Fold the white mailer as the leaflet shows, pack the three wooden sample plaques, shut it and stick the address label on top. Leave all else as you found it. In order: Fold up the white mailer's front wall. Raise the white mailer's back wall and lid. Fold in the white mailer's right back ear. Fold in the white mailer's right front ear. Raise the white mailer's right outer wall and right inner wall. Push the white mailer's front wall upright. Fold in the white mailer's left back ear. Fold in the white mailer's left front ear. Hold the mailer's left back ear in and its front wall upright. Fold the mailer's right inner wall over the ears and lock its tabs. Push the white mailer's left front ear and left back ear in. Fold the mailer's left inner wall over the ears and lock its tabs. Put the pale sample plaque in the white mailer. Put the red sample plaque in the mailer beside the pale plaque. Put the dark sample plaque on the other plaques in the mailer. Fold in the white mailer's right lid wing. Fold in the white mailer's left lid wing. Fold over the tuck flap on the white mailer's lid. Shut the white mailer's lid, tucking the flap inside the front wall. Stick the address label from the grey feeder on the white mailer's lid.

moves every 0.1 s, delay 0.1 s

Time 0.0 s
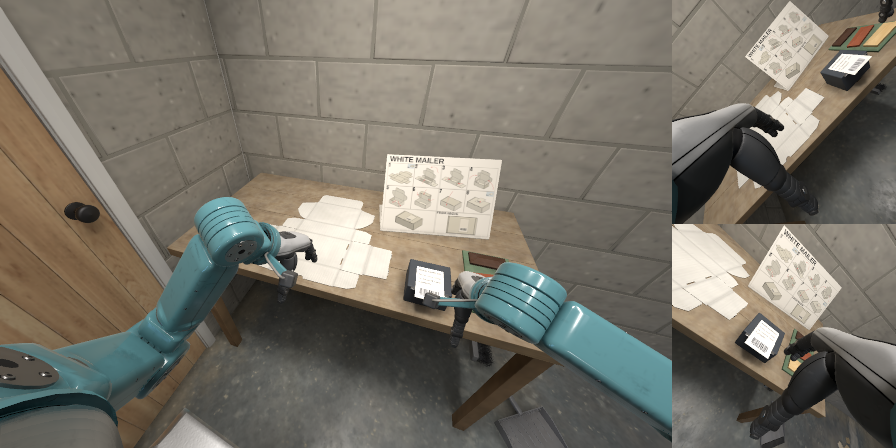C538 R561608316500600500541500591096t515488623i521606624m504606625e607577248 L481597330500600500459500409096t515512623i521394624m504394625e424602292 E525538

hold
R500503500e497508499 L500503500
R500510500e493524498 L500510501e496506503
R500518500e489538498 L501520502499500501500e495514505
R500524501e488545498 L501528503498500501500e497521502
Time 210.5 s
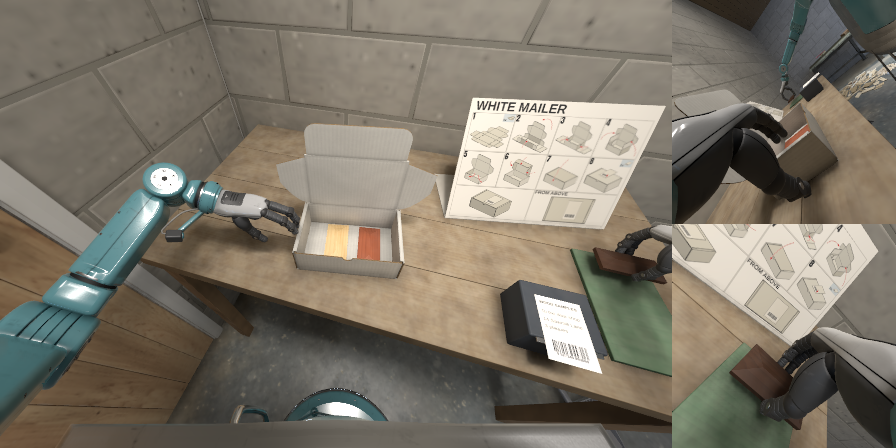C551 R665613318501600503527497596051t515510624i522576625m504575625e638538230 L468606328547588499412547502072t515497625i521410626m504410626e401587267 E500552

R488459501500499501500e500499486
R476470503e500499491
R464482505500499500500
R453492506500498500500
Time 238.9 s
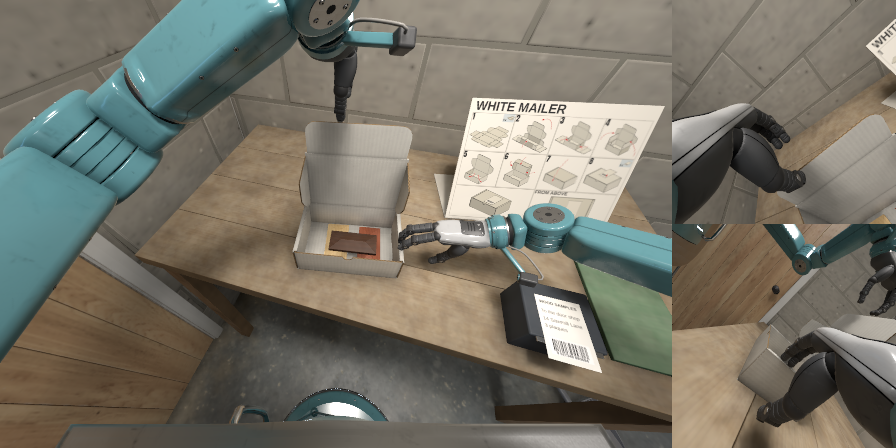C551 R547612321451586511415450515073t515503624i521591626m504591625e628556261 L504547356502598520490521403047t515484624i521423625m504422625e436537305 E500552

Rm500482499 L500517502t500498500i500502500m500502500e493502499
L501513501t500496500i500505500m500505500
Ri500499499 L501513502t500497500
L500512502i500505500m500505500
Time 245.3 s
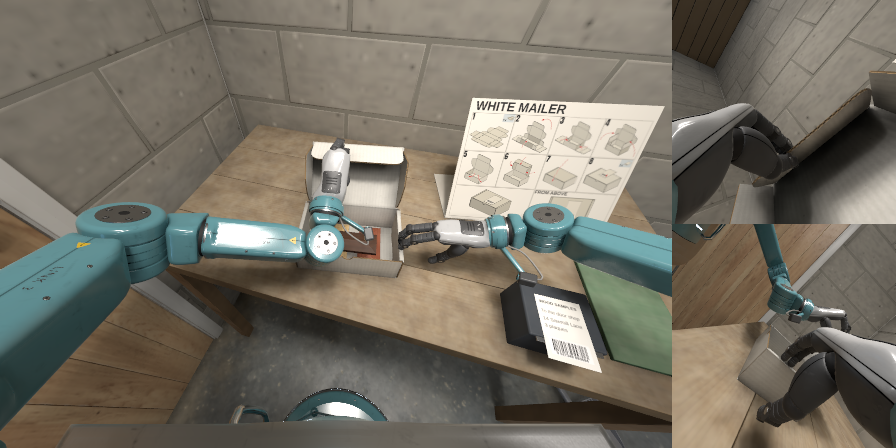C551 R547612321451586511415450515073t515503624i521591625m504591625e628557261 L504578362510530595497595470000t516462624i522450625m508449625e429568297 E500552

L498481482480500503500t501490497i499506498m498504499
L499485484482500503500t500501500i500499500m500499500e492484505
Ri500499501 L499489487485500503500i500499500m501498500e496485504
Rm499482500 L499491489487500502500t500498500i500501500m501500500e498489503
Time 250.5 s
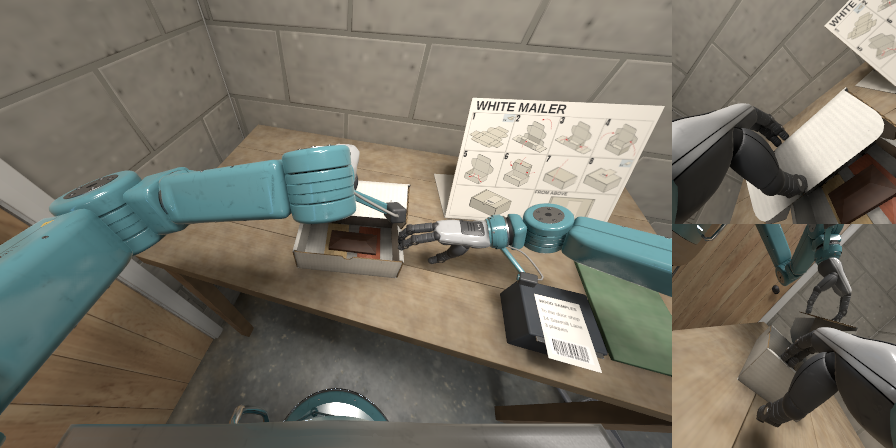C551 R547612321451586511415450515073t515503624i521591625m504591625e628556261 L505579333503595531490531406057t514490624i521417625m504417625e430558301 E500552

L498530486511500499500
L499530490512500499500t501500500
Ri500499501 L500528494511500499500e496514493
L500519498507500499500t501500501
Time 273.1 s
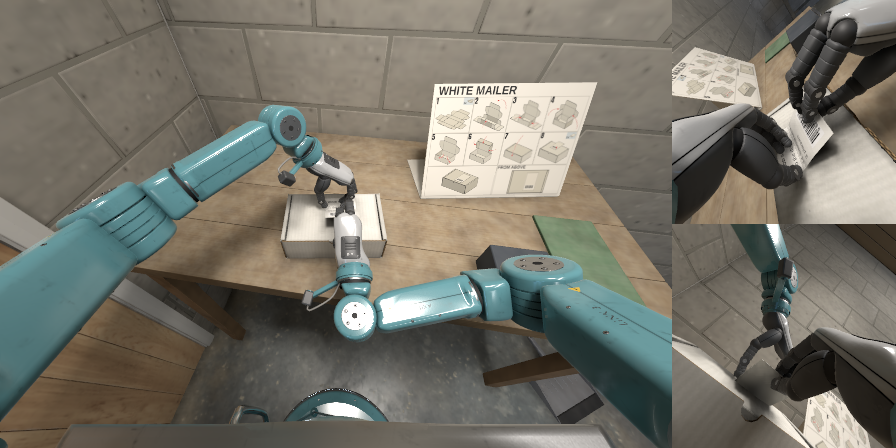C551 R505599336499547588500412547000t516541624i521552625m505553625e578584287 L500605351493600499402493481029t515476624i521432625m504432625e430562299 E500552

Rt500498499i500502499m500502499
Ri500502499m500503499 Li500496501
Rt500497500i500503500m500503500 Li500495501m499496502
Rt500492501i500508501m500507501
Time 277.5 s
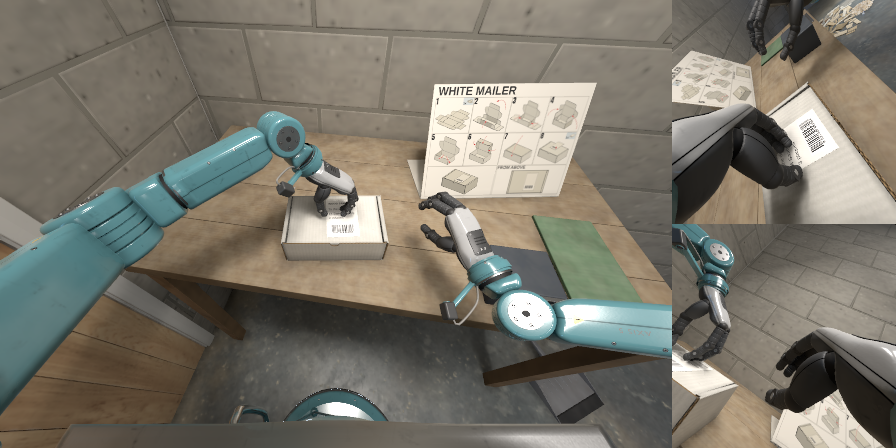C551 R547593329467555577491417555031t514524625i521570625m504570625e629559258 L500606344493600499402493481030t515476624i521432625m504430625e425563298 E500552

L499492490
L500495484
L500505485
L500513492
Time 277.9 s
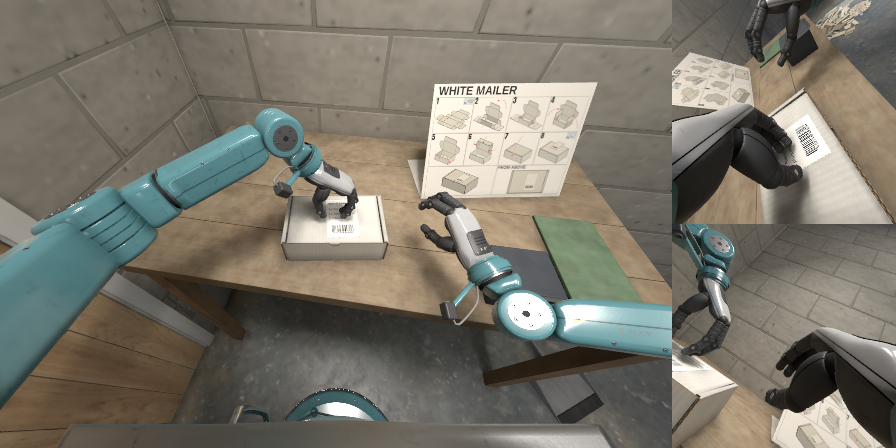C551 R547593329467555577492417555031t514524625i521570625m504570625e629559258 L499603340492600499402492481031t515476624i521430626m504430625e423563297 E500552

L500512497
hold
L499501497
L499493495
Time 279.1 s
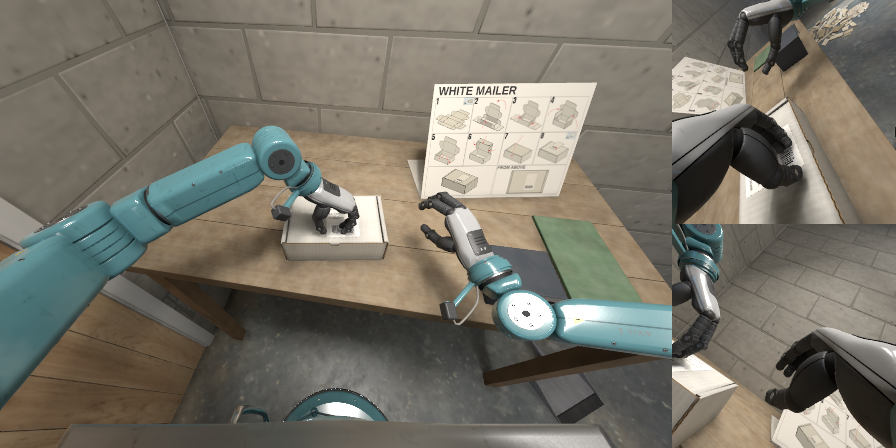C551 R547593329467555577491417555031t514524625i521570625m504570625e629559258 L500606332493600499402493481030t515476624i521431625m504431625e419566294 E500552

Lm500498501
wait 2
R502499501t501497500i500503500m500503500 L498493499i500497500m500498501
R504497501t501498500i500502500m500502500 L495481500t500502500i500495500m500496501
R504496500t500495500i500505500m500505500 L485474501i500497500m500498500
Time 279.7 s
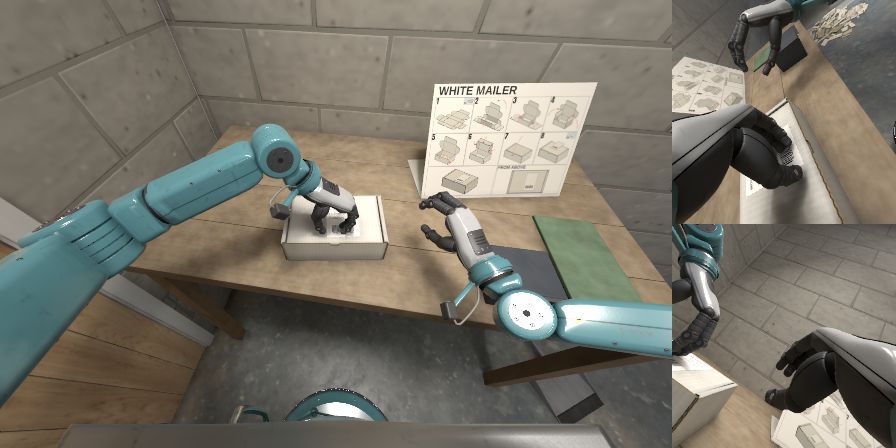C551 R548593329467555577491417555034t515523625i521571625m504571625e629558257 L499604331492600499402492481032t515476624i521429625m504429626e418566294 E500552

R504496499t500498500i500502500m500502500 L472476501t500503500m500498499e478485498
R504496500t500495500i500505500m500505500 L460481502i500499500m500498499
R504496501t500498500i500502500m500502500 L453483504t500503500i500498500
R504496500t500494500i500506500m500506500 L450485503t500503500i500497500m500497500
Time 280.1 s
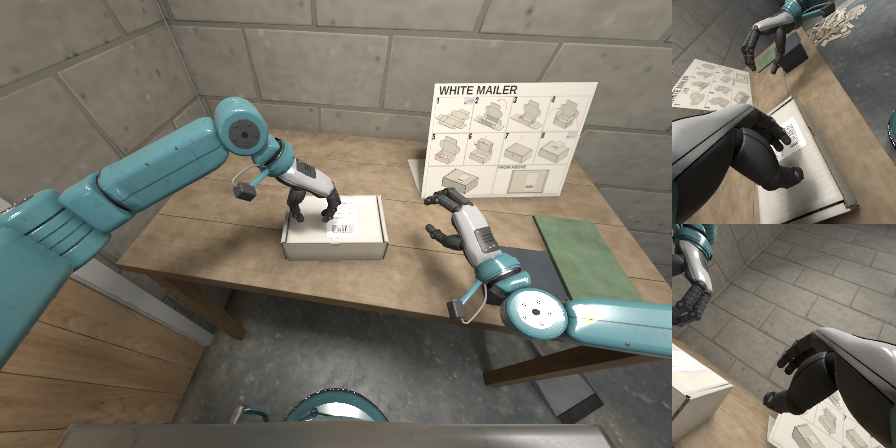C551 R550591329467555577491417555042t515518625i521576625m504576625e630556256 L486594332492600499402492481037t515479624i521427625m504427625e410560293 E500552

R504497500i500504500m500504500 L450485502t500503500
R503498500 L450485503t500504500i500497500m500496500
L450485503m500498500
L450485503t501504500i500496500m500496500
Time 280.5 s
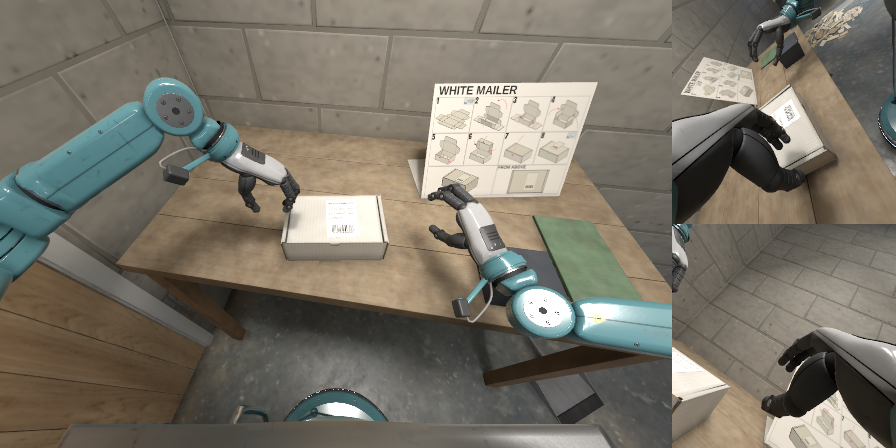C551 R551589329467555577491417555051t515514625i521580625m504580625e631555254 L465588333492600499402492481045t515483624i521423626m504423625e396557286 E500552

L454486503
L471492502
L489497501t500501500
L499500500
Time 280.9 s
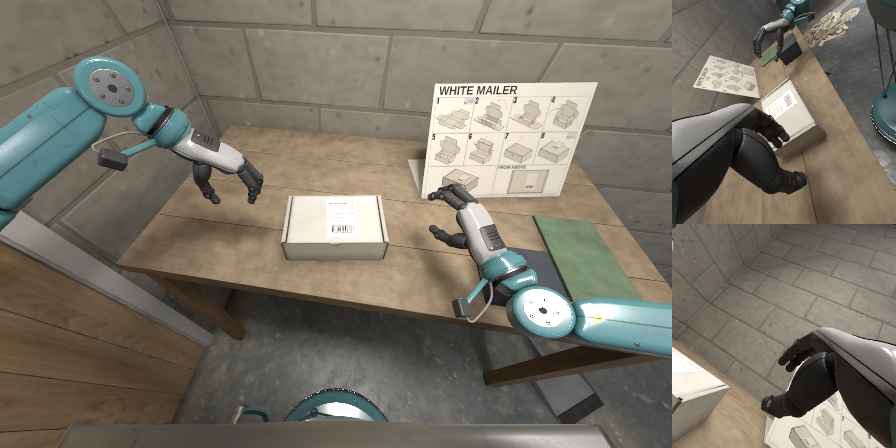C551 R551590329467555577491417555052t515514625i521580625m504580625e631555254 L450583333492600499402492482051t515486624i521420626m504420625e388553279 E500552

hold
hold
hold
hold
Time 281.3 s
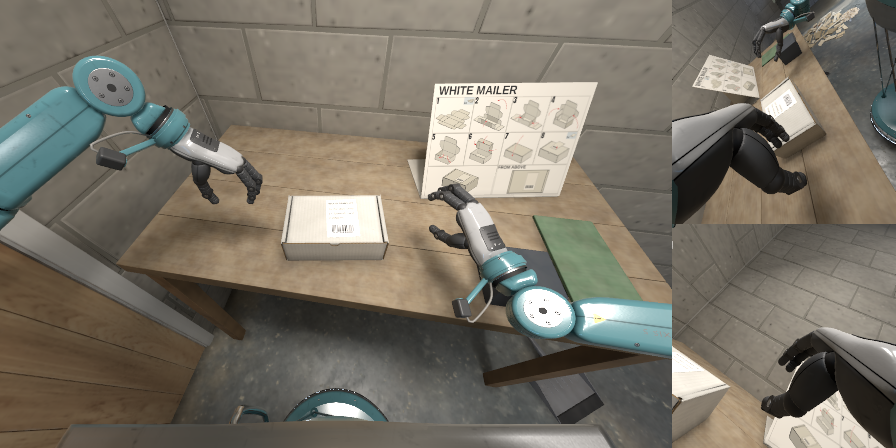C551 R551590329467555577491417555052t515514625i521580625m504580625e631555254 L450583333492600499402492481051t515486624i521420625m504420625e388553279 E500552

hold
hold
hold
hold
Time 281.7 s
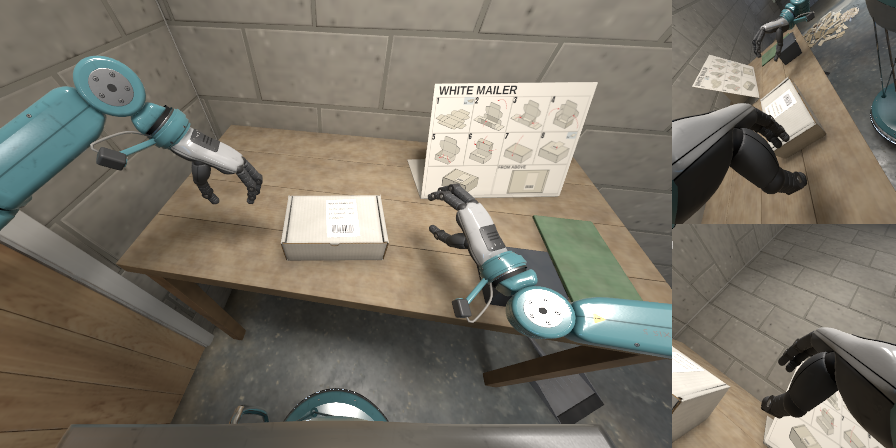C551 R551590329467555577491417555052t515514625i521580625m504580625e631555254 L450583333492600499402492481051t515486624i521420625m504420625e388553279 E500552

done
